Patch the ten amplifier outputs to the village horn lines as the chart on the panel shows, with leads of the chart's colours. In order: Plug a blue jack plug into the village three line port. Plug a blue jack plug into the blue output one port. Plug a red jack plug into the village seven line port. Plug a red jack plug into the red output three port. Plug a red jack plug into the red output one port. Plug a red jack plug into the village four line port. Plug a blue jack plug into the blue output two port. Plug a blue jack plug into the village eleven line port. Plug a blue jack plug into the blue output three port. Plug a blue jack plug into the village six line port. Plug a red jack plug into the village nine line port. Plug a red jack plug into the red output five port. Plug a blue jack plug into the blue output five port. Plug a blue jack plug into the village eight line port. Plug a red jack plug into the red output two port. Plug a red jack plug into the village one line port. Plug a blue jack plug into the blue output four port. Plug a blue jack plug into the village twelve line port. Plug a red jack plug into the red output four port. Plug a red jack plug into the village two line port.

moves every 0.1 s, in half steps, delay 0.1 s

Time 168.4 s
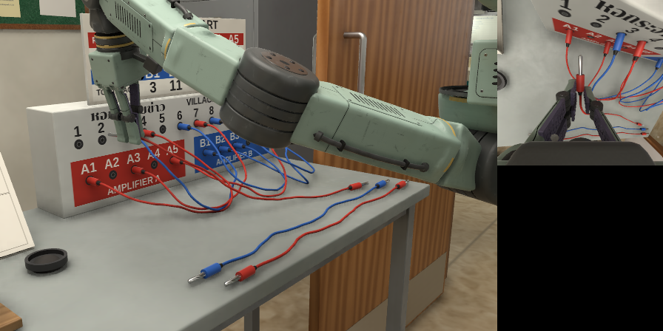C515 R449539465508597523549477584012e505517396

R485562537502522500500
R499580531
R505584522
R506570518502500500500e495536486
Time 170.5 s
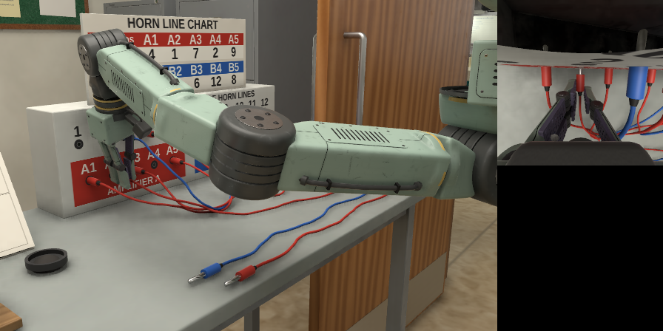C515 R441563480500594534562474574012e501533398

hold
hold
R497498503
R502498500503498503510
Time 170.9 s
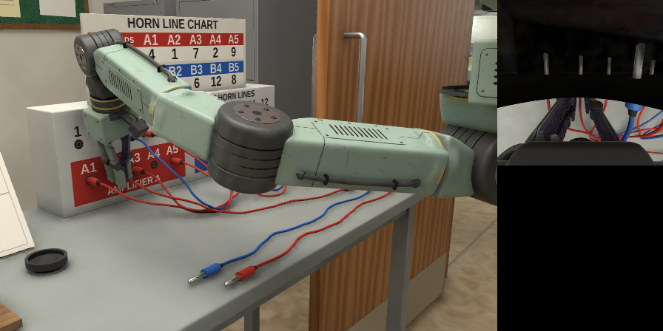C515 R439563482499594534563474574012e500533400

R502498499
hold
hold
R500498498
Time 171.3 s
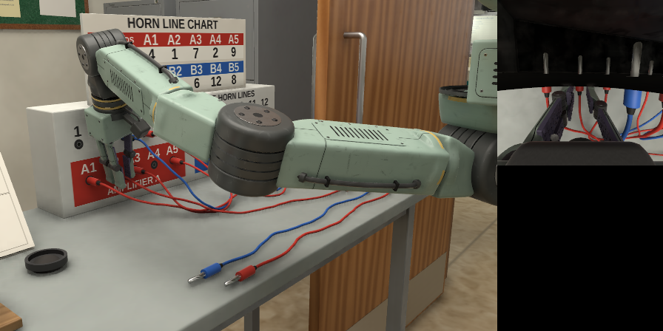C515 R439563482498594535562474574022e500533398

R499478494
R497452485
R497430479
R500418475500502500500e507452506
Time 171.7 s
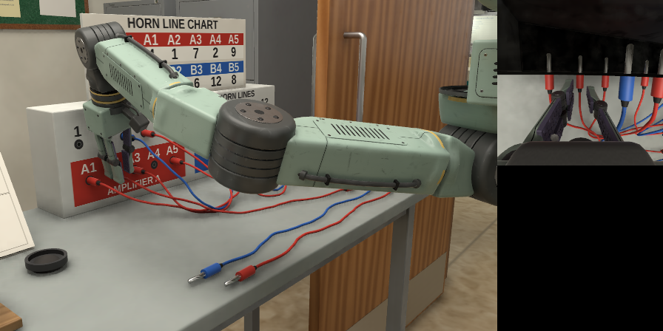C515 R439558480497594535562474574022e501531398

R517422481498510501500
R535432490496518501500
R558454506496528501500
R576476516494536501516
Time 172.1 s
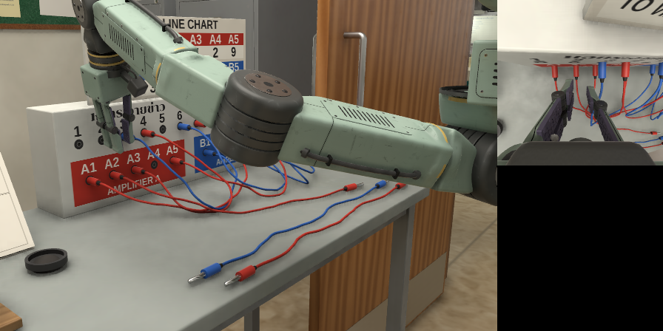C515 R442543476499594534567475570022e502523399

R584492520494540501500e504494493
R586498521494540501500e503494495
R586502521493540502500e500498498
R587504523493540502500e505488495
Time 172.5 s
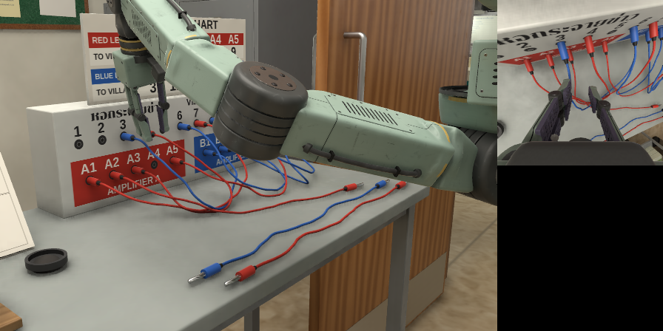C515 R458539480506595530583479551034e503521397

R585506523493538502500e510476494
R586508521493540502500e507480498
R584510520495540503500e499496504
R585512523495540503500e496504509
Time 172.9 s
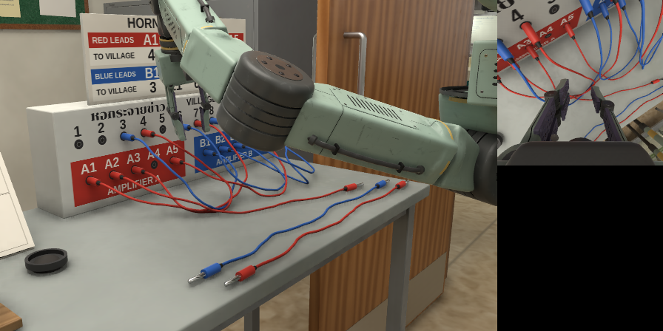C515 R476540485510597522595483528038e505518396

R585516523495538503500e495504513
R585516523495538503500
R584516520495538505500
R584516520497540505500
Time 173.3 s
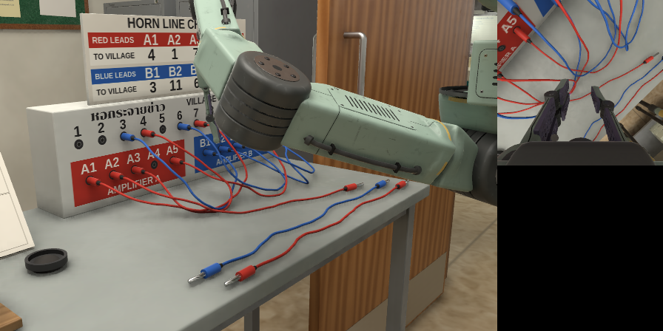C515 R493543489513598516599487501038e504518398

R585516523497540505500e492502525
R585518523497540505500e493496529
R583520522497538505500e492498533
R583522522499538504500e491502537
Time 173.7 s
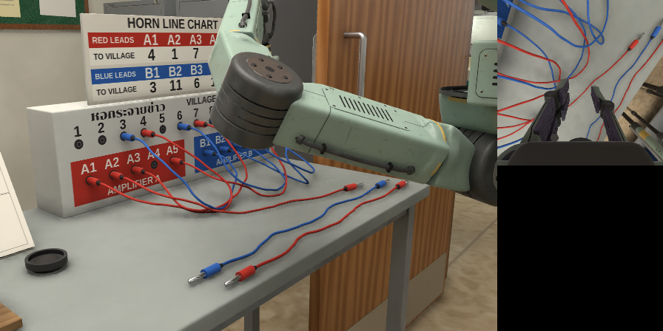C515 R508546493512599510597491477038e502518404

R585526523499538504500
R586528521499540506500
R584530520499538506500
R585532523501538506500e493502554
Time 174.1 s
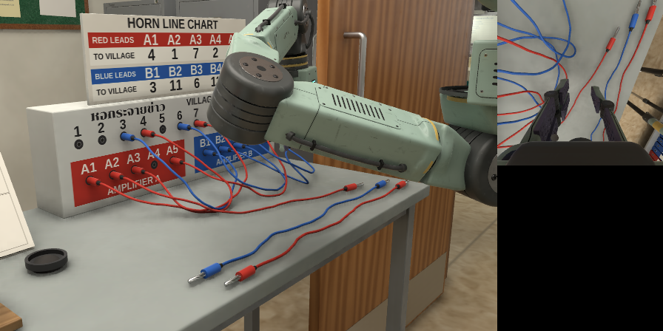C515 R526551498510599506587494452038e500519412

R583536522501538506500e495500556
R577538521501536506500e496502559
R566542518501530504500e496508550
R552544513501524502500e498510541
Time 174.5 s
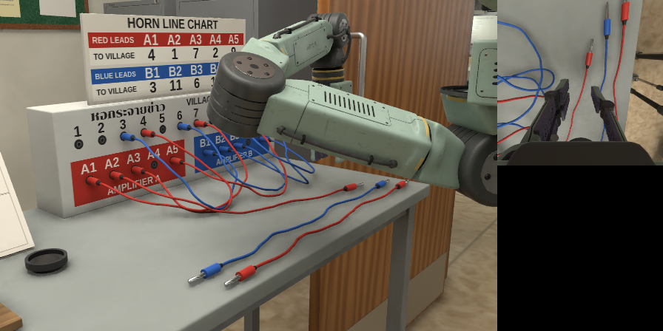C515 R543558502506600503571498430038e499519424

R529538507502514500500
R512526503
R504514501
R502504500500500500500
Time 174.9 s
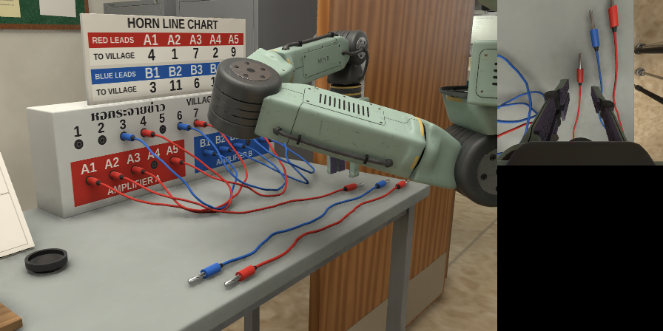C515 R552567505504600503560500420038e498521430

R500500500
hold
R498502500500500500484
R500516502
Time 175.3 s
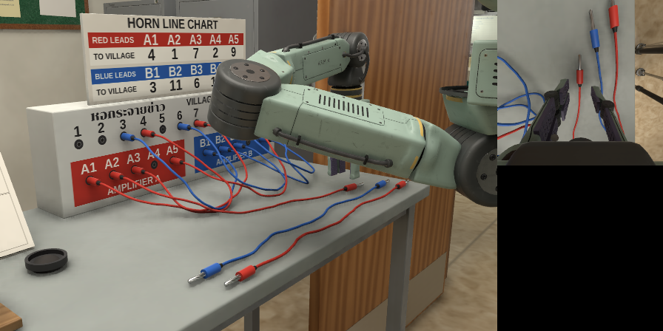C515 R552567505504600503560500420038e498522430

R501532502
R501542502
R502542500
R500526500
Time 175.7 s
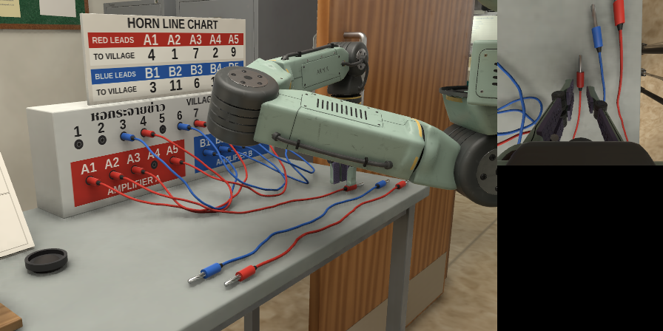C515 R552572505504600503560500420022e498525431

hold
R500500500
R500500500500500500478
hold
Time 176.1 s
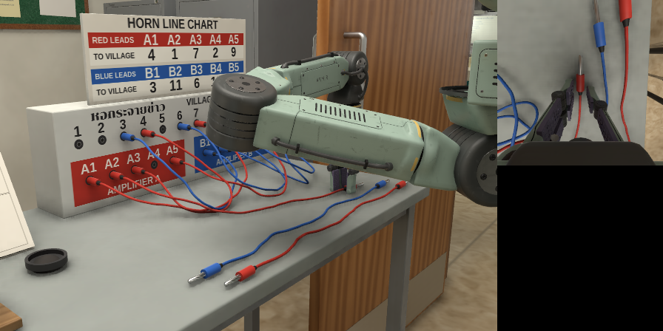C515 R552576505504600503560500420022e497526431

hold
hold
hold
hold
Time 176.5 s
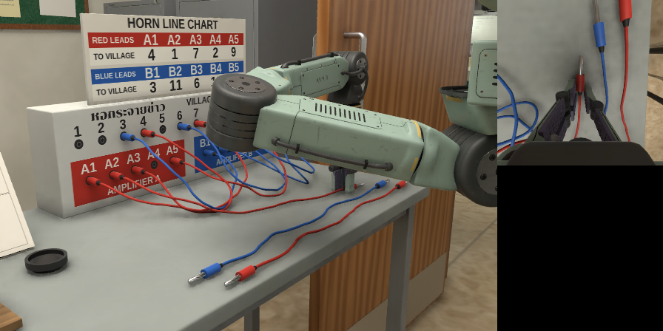C515 R552576505504600503560500420013e497526431

hold
hold
hold
hold
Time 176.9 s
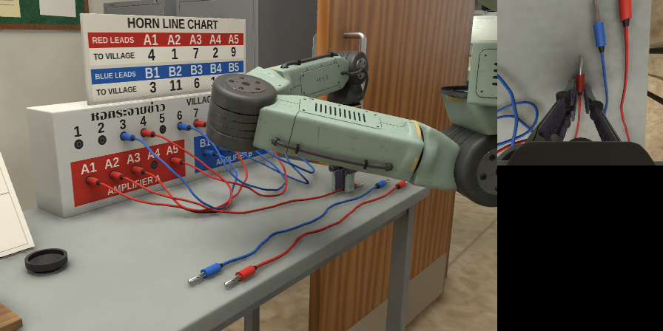C515 R552576505504600503560500420012e497526431

R493476496500498500500
R482452491500494500500e504476476
R455434481500482500500e505470452
R430434473500472500500e508474434
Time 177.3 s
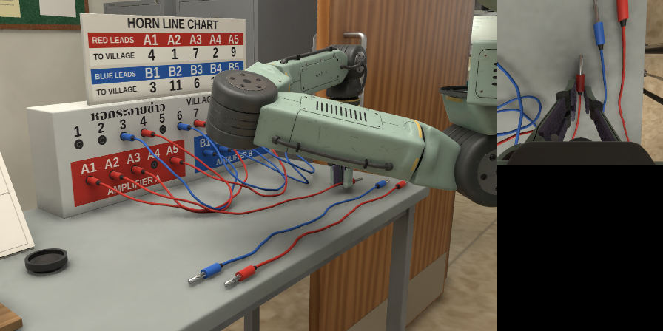C515 R551571505504600503561500421012e498524429

R417438470500464500500e509478428
R411442468500460500500e511482429
R411448468500458500500e514482435
R410456466498460500500e516482442
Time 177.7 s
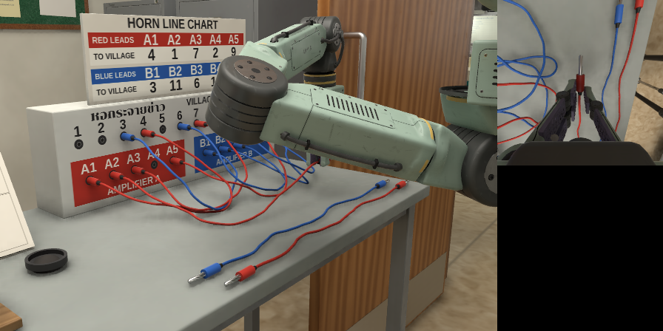C515 R535558499504600505578500437012e499520415

R411462468498460501500
R413466469500460502500
R413470469500460502500
R411474468500460500500e515488463
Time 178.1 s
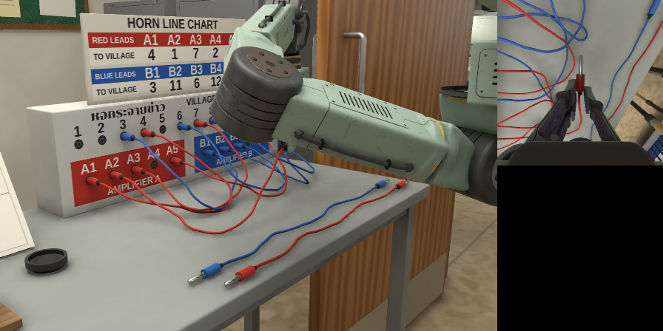C515 R519551493503600505591500459012e503517403

R411478468500460500500e516486467
R411480468500460502500e513490472
R411482466500460502500e511490478
R413484469500460502500e510488484
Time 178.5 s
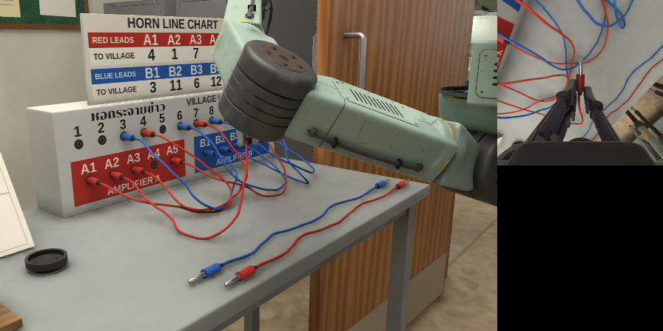C515 R498545485501600506600499491012e506515397

R411484468500460502500e509488488
R411484468500460502500e507488496
R413486469500460502500e504490499
R411488468500460502500e503490503
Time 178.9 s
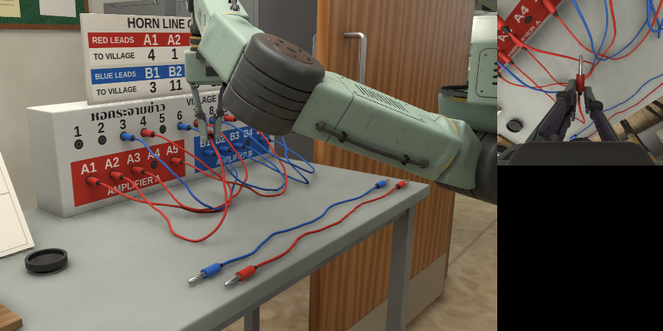C515 R480542478499600506598499519012e507513394

R411490468500460502500e500490508
R413492469500460502500e499492512
R412494471501460502500e498490516
R411498470501460502500
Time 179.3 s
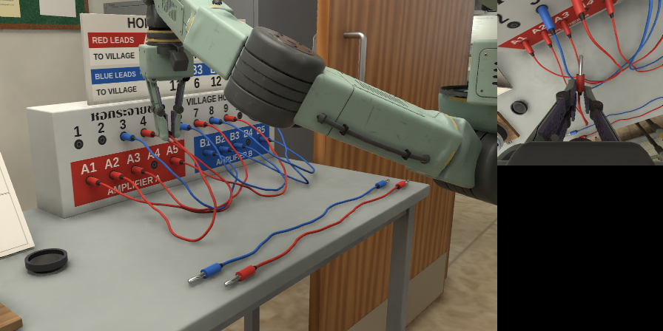C515 R462539471498600505589500546012e507511396

R412500471500462502500
R416504472500462502500
R429514481500470502500
R443524490500478502500
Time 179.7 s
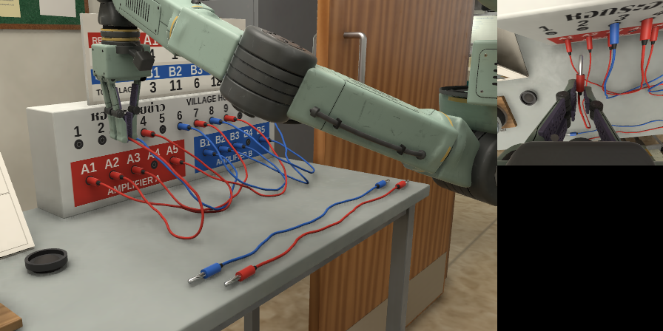C515 R444539464497600504572499569012e505511402

R461528501500486502500
R480526507
R492516506
hold
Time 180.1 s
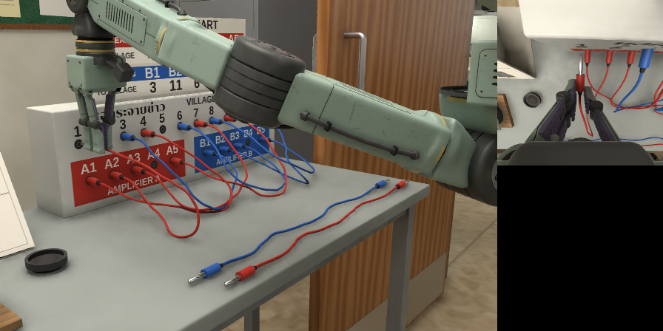C515 R435543463496600504564500577012e503513406

hold
hold
hold
R496498507
R488498514498498500500e498492526
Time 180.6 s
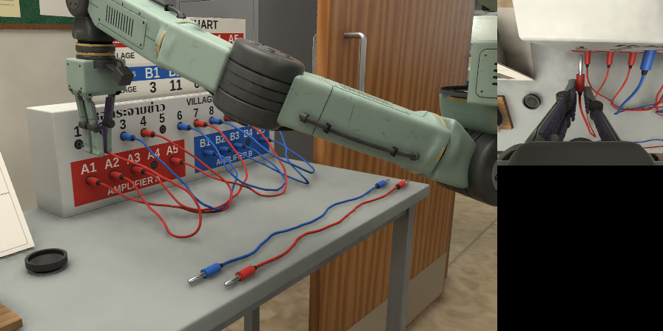C515 R435545464495600504564500577012e503514406

R484498517501498502500e496492524
R482498516505500505500
R481500518506500508500
R478500522504500507500
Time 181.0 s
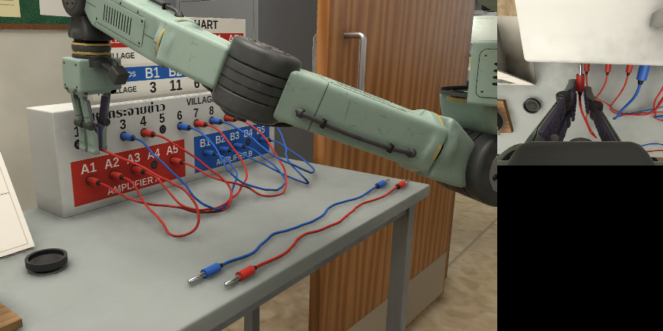C515 R432544467494600505564500577012e502513410

R474500524505500505500
R474500524
R479500520505500505500
hold
